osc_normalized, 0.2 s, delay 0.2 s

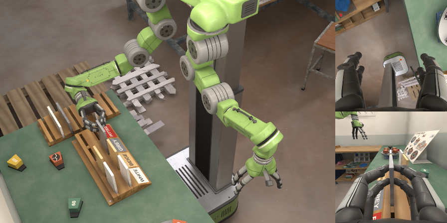R 457 -19 159, 3 99 -12, 100 -2 1, 3, tips 18 -8 146, 18 10 146, -18 11 146, -18 -8 146. L 135 578 217, 0 0 -100, 91 -41 0, 126, tips 18 74 147, 18 -74 147, -18 -74 147, -18 74 147. Base. Camera 776 1119 1447, -34 -59 -73, -85 53 -4

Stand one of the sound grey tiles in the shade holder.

[0.004, -0.001, -0.028, 0.000, 0.000, 0.000, 1.00, 0.000, 0.000, 0.000, 0.000, 0.000, 0.000, 0.000, 0.000, 0.000, 0.000, 0.000, 0.000, 0.000, 0.000, 0.000, 0.000, 0.000, 0.000, -1.00, 0.000, 0.000, 0.000, 0.000, 0.000, 0.000, 0.000, 0.000, 0.000, 0.000, 0.000, 0.000, 0.000, 0.000, 0.000]
